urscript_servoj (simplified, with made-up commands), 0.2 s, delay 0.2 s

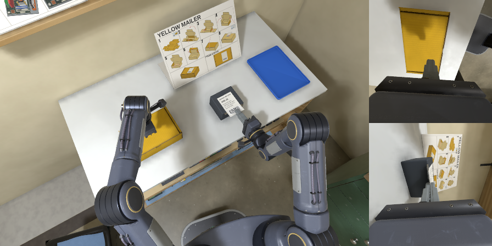R joints 2 59 -20 113 -24 -76 -90, 601 -218 80, 97 21 -13, 13 3 99, 0. L joints -1 46 10 65 -29 73 -60, 601 191 178, 4 1 -100, -97 -22 -4, 0. Torso joints 580. Base. Camera 202 128 1078, 39 -9 -92, -30 -95 -3
right: servoj([0.0298, 1.0315, -0.3571, 1.9665, -0.4219, -1.3339, -1.5650])
right: rq_move(254)
left: servoj([-0.0193, 0.7986, 0.1764, 1.1322, -0.5097, 1.2713, -1.0448])
left: rq_move(255)
set_torso([0.580])
set_base([0.000, 0.000, 0.0000])

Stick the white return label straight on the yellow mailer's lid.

right: servoj([0.0271, 1.0146, -0.3611, 1.9932, -0.4256, -1.3353, -1.5681])
left: servoj([-0.0176, 0.8104, 0.1763, 1.1068, -0.5094, 1.2821, -1.0544])
left: rq_move(254)
set_base([0.000, 0.000, -0.0004])
